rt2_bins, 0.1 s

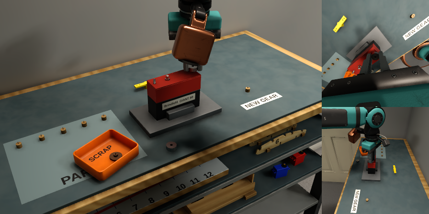R 637 360 132, 0 0 -100, -44 -90 0, 21. Camera 6 755 520, 74 -36 -56, -45 -89 -2

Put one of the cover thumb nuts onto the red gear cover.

0 128 128 128 129 128 87 220
